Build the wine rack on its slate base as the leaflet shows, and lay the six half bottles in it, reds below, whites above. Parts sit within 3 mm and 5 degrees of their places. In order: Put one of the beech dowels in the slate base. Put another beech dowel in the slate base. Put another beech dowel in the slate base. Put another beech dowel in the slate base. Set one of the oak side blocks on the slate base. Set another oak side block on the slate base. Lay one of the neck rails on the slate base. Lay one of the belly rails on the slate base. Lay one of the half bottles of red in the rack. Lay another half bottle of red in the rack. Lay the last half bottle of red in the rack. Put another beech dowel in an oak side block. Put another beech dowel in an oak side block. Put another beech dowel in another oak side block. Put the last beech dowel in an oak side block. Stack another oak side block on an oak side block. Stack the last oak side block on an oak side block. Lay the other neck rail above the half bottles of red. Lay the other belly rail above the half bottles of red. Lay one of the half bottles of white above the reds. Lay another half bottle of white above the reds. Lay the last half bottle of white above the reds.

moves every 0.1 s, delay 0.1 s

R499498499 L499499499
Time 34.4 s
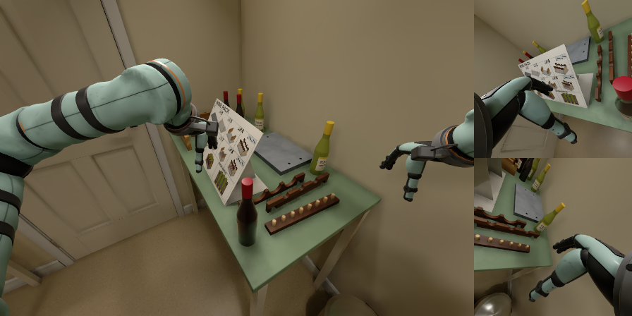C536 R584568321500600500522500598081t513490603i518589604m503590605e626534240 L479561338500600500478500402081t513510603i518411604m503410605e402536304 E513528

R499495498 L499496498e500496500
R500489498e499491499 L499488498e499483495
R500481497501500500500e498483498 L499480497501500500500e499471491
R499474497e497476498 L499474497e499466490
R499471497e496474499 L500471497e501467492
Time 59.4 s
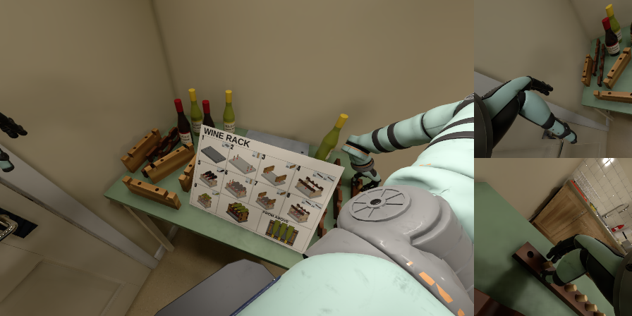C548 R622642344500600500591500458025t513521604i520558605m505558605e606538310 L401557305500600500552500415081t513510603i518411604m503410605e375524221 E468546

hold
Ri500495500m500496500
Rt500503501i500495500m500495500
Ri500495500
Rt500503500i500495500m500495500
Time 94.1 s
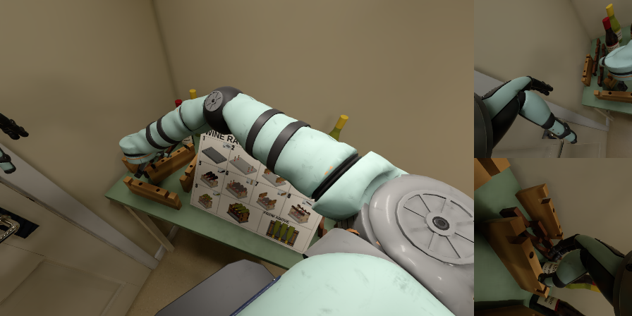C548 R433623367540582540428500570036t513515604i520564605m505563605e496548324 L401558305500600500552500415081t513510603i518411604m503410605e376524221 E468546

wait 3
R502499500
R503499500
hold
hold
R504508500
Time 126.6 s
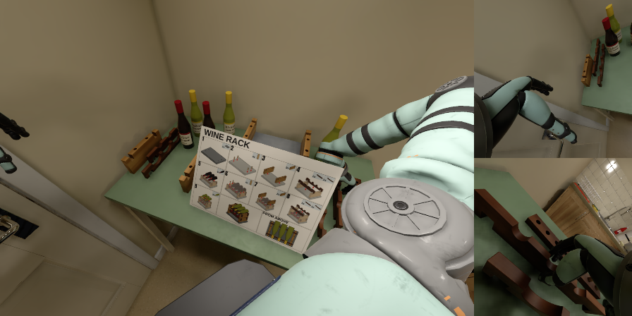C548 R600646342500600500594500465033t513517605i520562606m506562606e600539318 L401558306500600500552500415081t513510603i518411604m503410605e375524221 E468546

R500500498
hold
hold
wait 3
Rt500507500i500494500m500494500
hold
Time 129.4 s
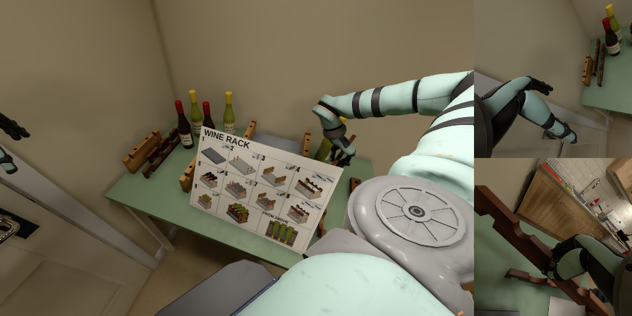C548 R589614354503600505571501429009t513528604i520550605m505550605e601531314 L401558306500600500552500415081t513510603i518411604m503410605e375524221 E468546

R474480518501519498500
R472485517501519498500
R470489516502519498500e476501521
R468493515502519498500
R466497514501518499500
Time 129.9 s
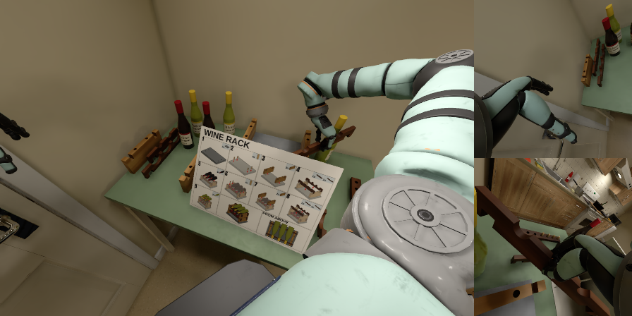C548 R574606364509599506541501409009t513528604i520550605m505550605e591532324 L401558306500600500552500415081t513510603i518411604m503410605e375524221 E468546

R465500512501518500500
R466502511502519501500
R467504510501519502500
R469506509501519503500
R471508508501519504500
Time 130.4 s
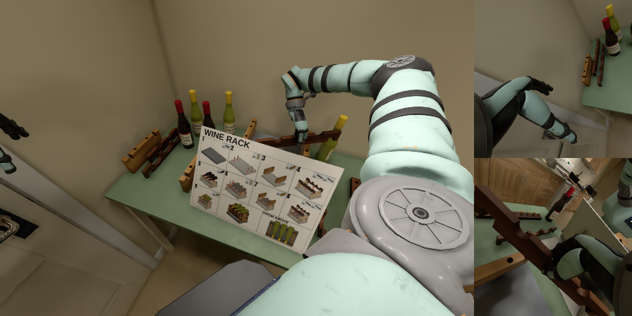C548 R556608371510599503506502400009t513528604i520550605m505550605e579537333 L401558305500600500552500415081t513510603i518411604m503410605e375524221 E468546

R474509507500518505500
R476509506500517505500
R480509505500515504500
R484508504500513504500
R489506503501510503500
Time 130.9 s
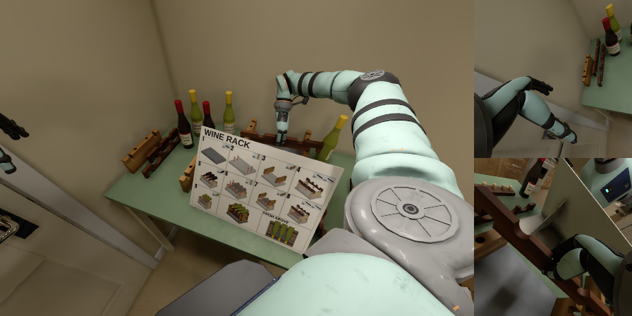C548 R542614375503600499474500404009t513528604i520550605m505550605e573545337 L401558305500600500552500415081t513510603i518411604m503410605e375524221 E468546

R494507501501506502500
R497505499500503501500
hold
hold
hold
Rt501516494i498490496m500493497
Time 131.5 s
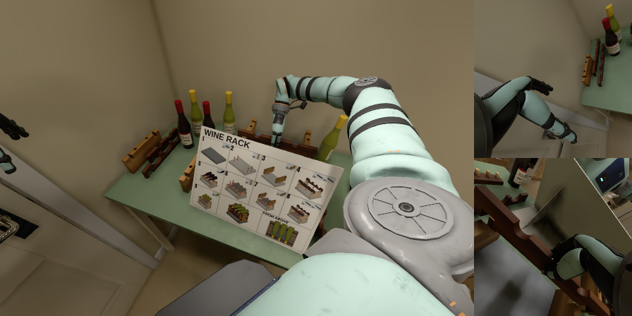C548 R539617376501600499466500406009t513528604i520550605m505550605e572548337 L401558305500600500552500415081t513510603i518411604m503410605e375524221 E468546

hold
hold
hold
R500505497499501501500
R500512496497501502500
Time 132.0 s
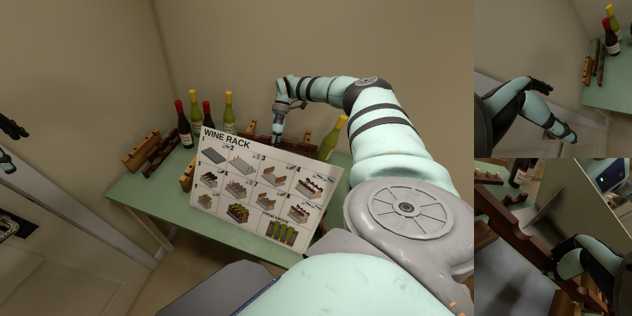C548 R539617376500600499466499406009t512528604i520549605m505550605e572548337 L401558305500600500552500415081t513510603i518411604m503410605e375524221 E468546

R500513496
R500509498
R500504498
R500500498
hold
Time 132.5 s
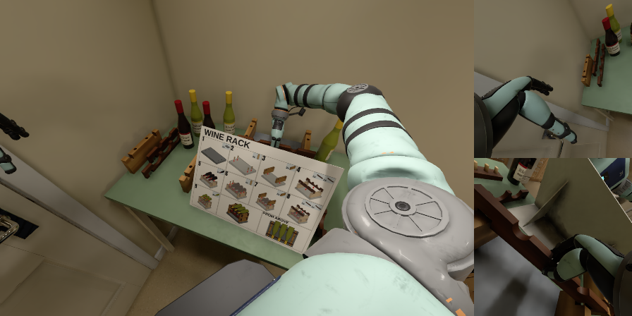C548 R539623375499600497465496406009t512528604i520549605m505550605e570553338 L401558305500600500552500415081t513510603i518411604m503410605e375524221 E468546

hold
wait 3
R500498498500501500500
R500499498501502500500
R500500498501502500500
R500501498
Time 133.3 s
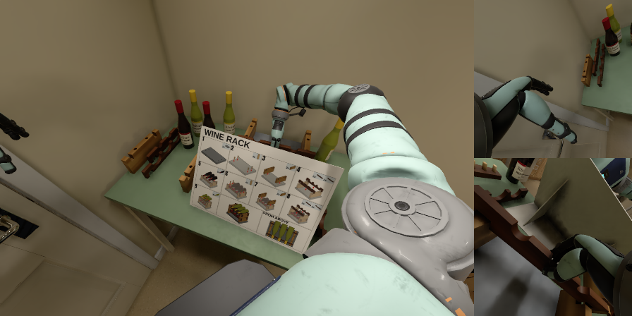C548 R539623375499600497463497407009t512528604i520549605m505550605e571553338 L401558305500600500552500415081t513510603i518411604m503410605e375524221 E468546

R499501499
R500500500t503516495m500493497
R500499499
R499499497
R499499497
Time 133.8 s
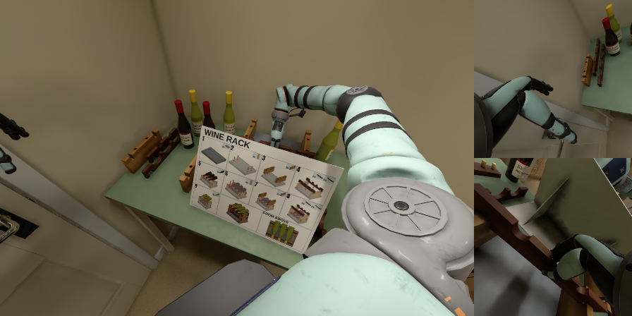C548 R539625376499600497463497407009t512528604i520549605m505550605e570553338 L401558305500600500552500415081t513510603i518411604m503410605e375524221 E468546

R500500498
R500501499
R500502499
R500502498
R500503498
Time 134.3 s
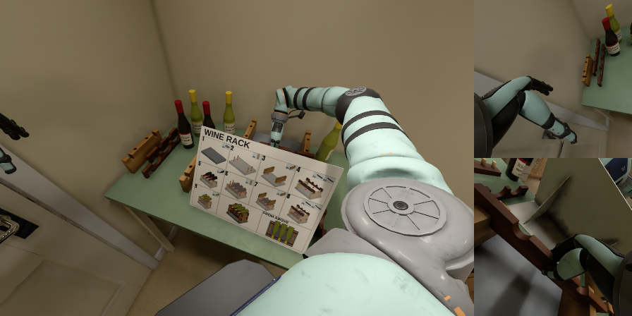C548 R539626376499600497463497407009t512528605i520549605m506550605e570554338 L401558305500600500552500415081t513510603i518411604m503410605e375524221 E468546

R500503499t503517494
R500503499
R500503498
R500503498
R500503499
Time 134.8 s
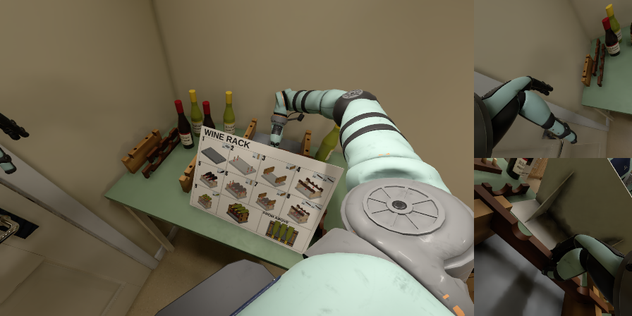C548 R539629375499600497463497407009t513528605i520549605m506550605e569556338 L401558305500600500552500415081t513510603i518411604m503410605e375524221 E468546

R500502499
R500501498
R500500498
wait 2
Rt501509498i499495499m500497499
R500500498t500501500i500500501m500499500
Rt500499500i500501500m500501500
R500499498t500499500i500502500m500502500
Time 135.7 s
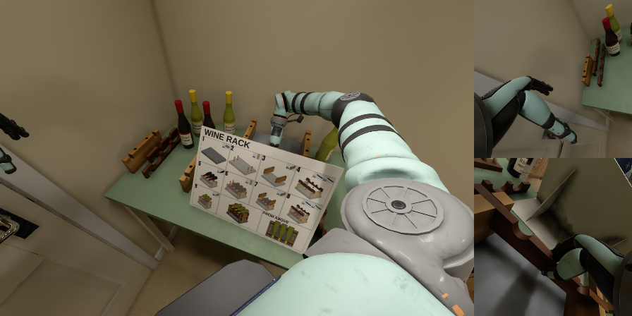C548 R539631376499600497463497407011t512527605i520550606m506550606e569557338 L401558305500600500552500415081t513510603i518411604m503410605e375524221 E468546

R500498499t500498499i500502499m500503499
R500495499t500498500i500503500m500503500
R500487498t500493500i500508500m500508500
R500479498500501500500
R500471496500503500500i500506500
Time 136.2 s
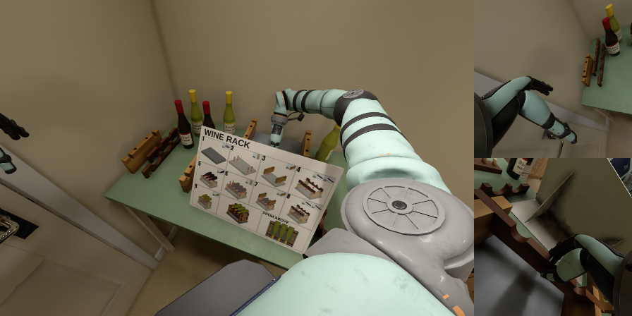C548 R539627375499600497463497407022t512522605i520555606m506556605e570556338 L401558305500600500552500415081t513510603i518411604m503410605e375524221 E468546

R501468494500506499500
R503480490498511498500
R504493487497516497500t501500500
R505499485497518497500
R507500483496518498500
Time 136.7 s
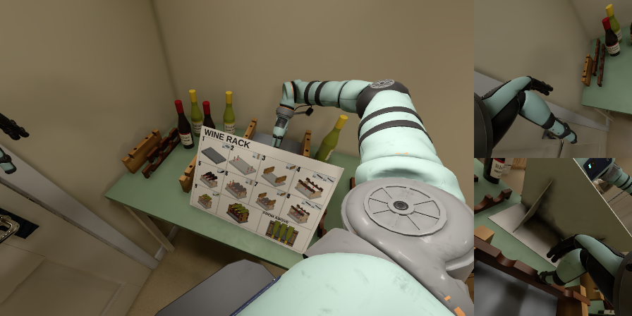C548 R541618371502600495445497417029t513519605i520560606m506560605e578549335 L401558305500600500552500415081t513510603i518411604m503410605e375524221 E468546

R508499481496518498500
R509499480496517497500
R511501479495517497500
R512502480494517498500
R513503481494517498500
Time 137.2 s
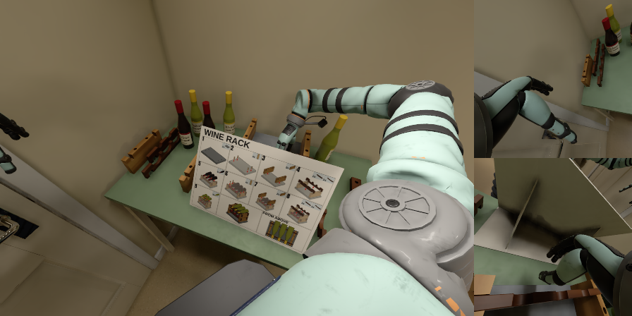C548 R546619361504599486420495440028t513519605i520560606m506560605e591546327 L401558305500600500552500415081t513510603i518411604m503410605e375524221 E468546

R514505482495517497500
R515507484495517497500
R517509485495517498500
R518510485496518498500
R519511484497518498500
